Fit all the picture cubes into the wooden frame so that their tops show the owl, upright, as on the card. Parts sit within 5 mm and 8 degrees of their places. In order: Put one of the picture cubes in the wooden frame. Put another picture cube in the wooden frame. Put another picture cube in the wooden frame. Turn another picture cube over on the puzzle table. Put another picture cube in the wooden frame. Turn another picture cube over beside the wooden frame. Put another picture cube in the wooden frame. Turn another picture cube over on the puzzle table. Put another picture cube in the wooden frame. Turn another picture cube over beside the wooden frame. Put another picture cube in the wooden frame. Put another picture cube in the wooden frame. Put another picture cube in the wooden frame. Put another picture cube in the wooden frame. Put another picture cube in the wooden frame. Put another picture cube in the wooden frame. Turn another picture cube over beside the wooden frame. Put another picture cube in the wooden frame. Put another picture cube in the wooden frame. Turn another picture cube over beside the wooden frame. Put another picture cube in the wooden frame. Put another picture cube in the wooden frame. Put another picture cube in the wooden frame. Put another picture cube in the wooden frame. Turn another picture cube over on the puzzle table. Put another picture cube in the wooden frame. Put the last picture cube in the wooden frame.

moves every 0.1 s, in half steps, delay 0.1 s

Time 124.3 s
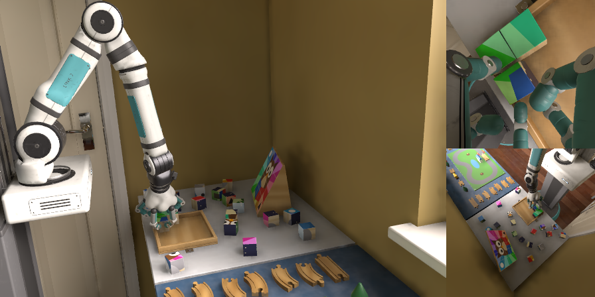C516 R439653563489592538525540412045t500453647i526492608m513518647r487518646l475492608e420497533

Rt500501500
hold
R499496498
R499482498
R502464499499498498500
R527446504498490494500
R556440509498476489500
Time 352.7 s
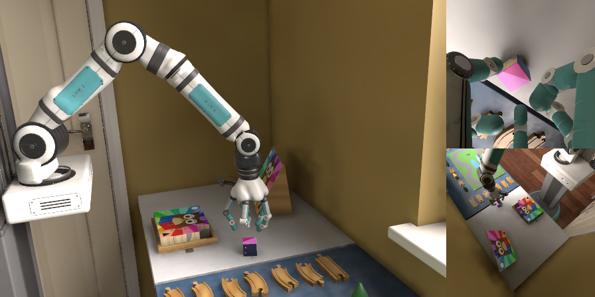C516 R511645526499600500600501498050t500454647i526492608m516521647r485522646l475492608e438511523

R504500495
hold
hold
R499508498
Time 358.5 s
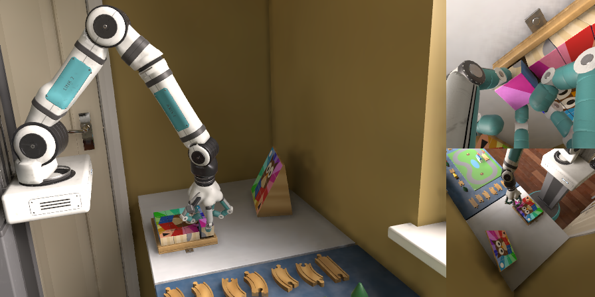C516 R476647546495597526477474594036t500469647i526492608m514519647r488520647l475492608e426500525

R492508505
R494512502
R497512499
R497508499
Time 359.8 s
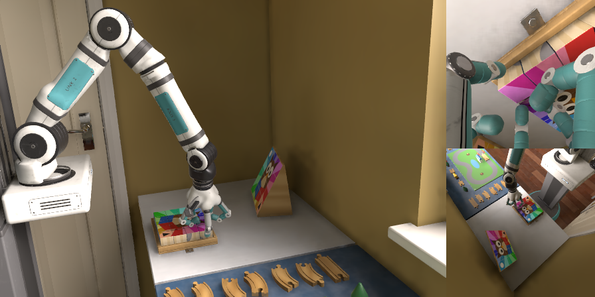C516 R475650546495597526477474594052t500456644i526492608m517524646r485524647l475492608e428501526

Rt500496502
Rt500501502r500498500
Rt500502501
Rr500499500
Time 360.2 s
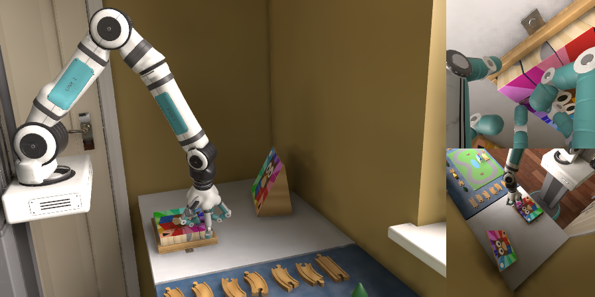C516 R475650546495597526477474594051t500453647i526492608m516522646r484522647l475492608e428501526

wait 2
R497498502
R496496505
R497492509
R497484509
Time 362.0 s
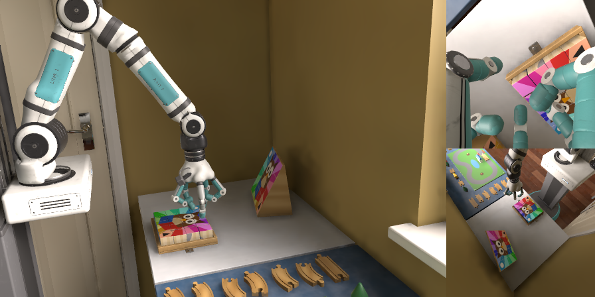C516 R473631536500600500476500597051t500453647i526492608m516522646r484522647l475492608e409490526

R499498498
hold
hold
hold
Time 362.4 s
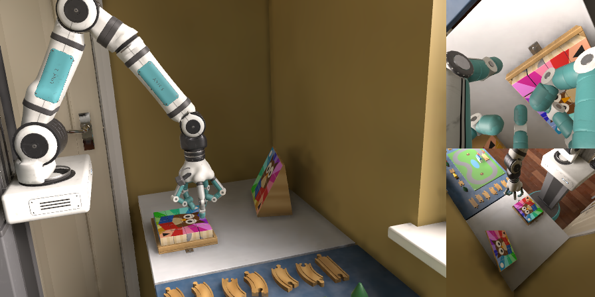C516 R473631536500600500476500597051t500453647i526492608m516522646r484522647l475492608e409490526

hold
hold
hold
hold
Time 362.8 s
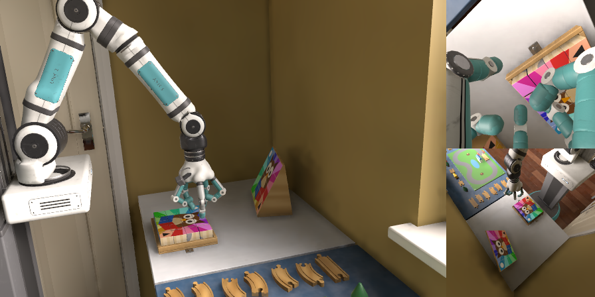C516 R473631536500600500476500597051t500453647i526492608m516522646r484522647l475492608e409490526

done
